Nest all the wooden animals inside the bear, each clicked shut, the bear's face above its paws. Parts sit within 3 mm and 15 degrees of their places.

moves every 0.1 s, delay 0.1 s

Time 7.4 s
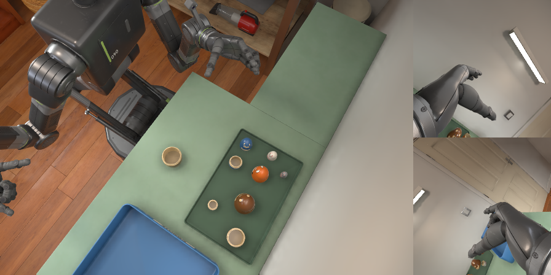C571 R390659274599492488488502401072t515488623i515606624m506544574r490540566l478539560e348736335 L515647346497483402404529498096t515512623i521394624m504394625r487393622l472396602e476736417

R519502494502495499500e510502488
R523503493502494498500e511503488
R526502493502493498500e512503486
R530501493502492498500e514502484
R534501495502491499500e516501483
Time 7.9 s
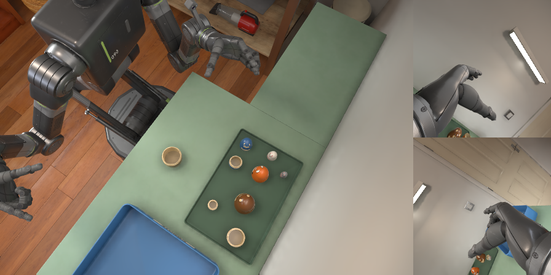C571 R401661271599489500500506400072t515488623i515606624m506544574r490540566l478539560e355737327 L515647346497483402404529498096t515512623i521394624m504394625r487393622l472396602e476736416

R538501496503490499500e518500482
R541500497503489500500e519499480
R545500498502488500500e520498478
R548499501501488501500e521498478
R550497504501488502500e522496477
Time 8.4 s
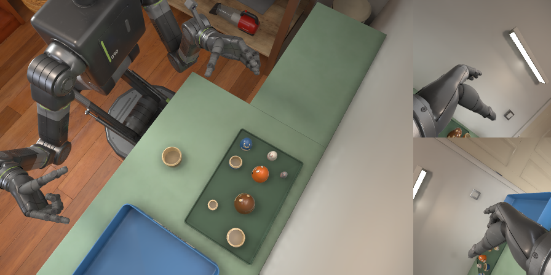C571 R421662269597487519520510403072t515488623i515606624m506544574r490540566l478539560e365737317 L516647346497483402404529498096t515512623i521394624m504394625r487393622l472396602e476736417

R552496507500488503500e523493476
R554496510500488504500e523492477
R555496514499487504500e524490476
R554496518498487505500e523489476
R554497521497488507500e523487476
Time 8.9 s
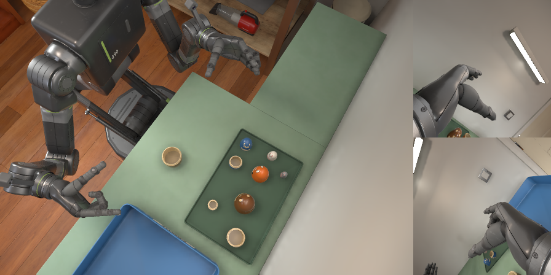C571 R448660275591493540541511409072t515488623i515606624m506544574r490540566l478539560e377733305 L516647346497483402404529498096t515512623i521394624m504394625r487393622l472396602e476736417

R554497524496489508500e523484477
R552499526495490508500e522483478
R549501527494490509500e521482479
R547504528494491510500
R544506529493492511500
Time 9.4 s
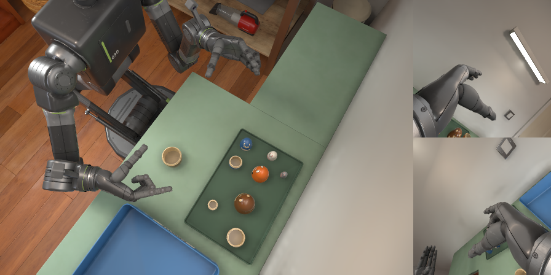C571 R472661286583507556555511417072t515488623i515606624m506544574r490540566l478539560e387726296 L516647346497483402404529498096t515512623i521394624m504394625r487393622l472396602e476736417

R540509528492494511500
R536511526491495511500e515477482
R532514524490495511500e511476483
R528517521490496512500e510476485
R525519518490498511500e509476487
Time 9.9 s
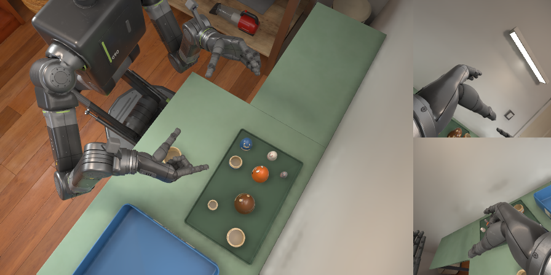C571 R493668300571533562563511423072t515488623i515606624m506544574r490540566l478539560e396712285 L516647346497483402404529498096t515512623i521394624m504394625r487393622l472396602e476736417

R522521515489499511500e508476487
R518522511489500511500e506477488
R515522507489500511500e505477490
R512523504490501510500e503478491
R509523501490501509500e501480492
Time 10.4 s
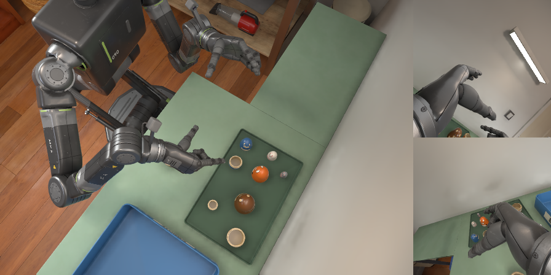C571 R503681306561558555562509422072t515488623i515606624m506544574r490540566l478539560e400700279 L516647346497483402404529498096t515512623i521394624m504394625r487393622l472396602e476736417

R507522498490502509500e502482493
R505520495491502508500e500482494
R503520494492503508500e499483494
R501518493492503507500e498484495
R499516492492503507500e499486496
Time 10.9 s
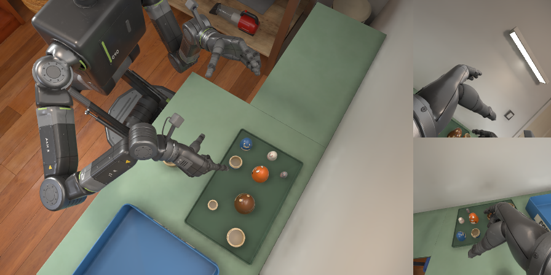C571 R506692303554572544558506419072t515488623i515606624m506544574r490540566l478539560e400693277 L516647346497483402404529498096t515512623i521394624m504394625r487393622l472396602e476736417

R499514492493502506500e498488496
R498513492494502505500e498490497
R498511492495502504500e498491498
R498508493495502504500e498492498
R498507495496502503500e499494499
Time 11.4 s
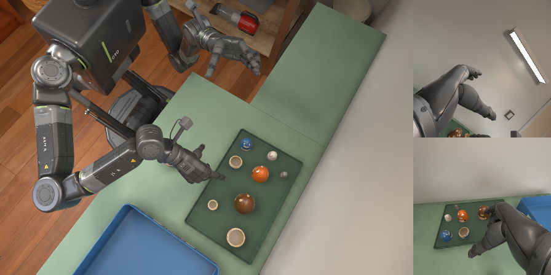C571 R505701298547582533554502416072t515488623i515606624m506544574r490540566l478539560e399687275 L516647346497483402404529498096t515512623i521394624m504394625r487393622l472396602e476736417

R498505496497502502500e498496499
R498502498e498497499
R499500500499500501500
hold
hold
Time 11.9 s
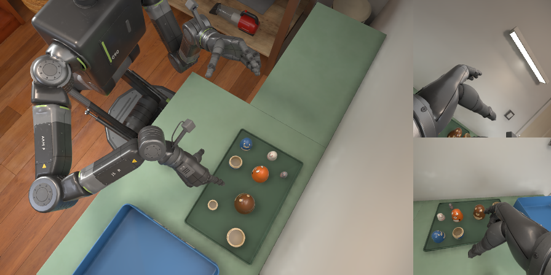C571 R504703295545585528552500415072t515488623i515606624m506544574r490540566l478539560e399685274 L516647346497483402404529498096t515512623i521394624m504394625r487393622l472396602e476736417

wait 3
R499498502
hold
hold
R500498502
hold
hold
R509501500t500504501i500496501 L503498504500499500500e504499503
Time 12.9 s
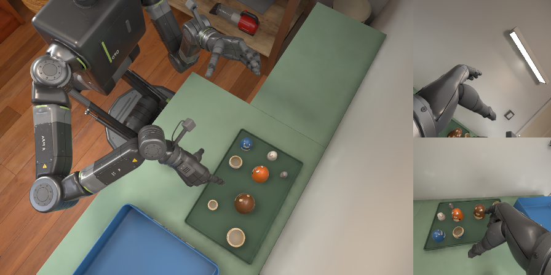C571 R504703296545585528553500415072t515488623i515606624m506544574r490540566l478539560e399685274 L516647346497483402404529498096t515512623i521394624m504394625r487393622l472396602e476736417

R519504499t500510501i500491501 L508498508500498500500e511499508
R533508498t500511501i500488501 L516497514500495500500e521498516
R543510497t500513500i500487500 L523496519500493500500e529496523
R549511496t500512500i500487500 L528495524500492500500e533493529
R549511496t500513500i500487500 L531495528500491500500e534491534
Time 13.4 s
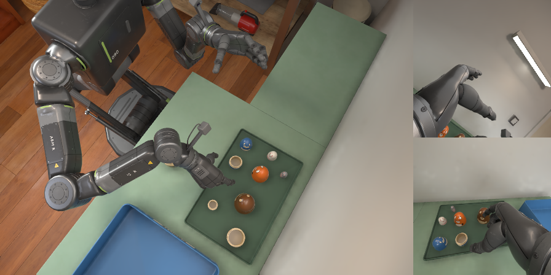C571 R516706294545585528553500415053t515500624i515592625m506544574r490540566l478539560e410687277 L522646350503483402405529492096t515512623i521394624m504394625r487393622l472396602e484735423

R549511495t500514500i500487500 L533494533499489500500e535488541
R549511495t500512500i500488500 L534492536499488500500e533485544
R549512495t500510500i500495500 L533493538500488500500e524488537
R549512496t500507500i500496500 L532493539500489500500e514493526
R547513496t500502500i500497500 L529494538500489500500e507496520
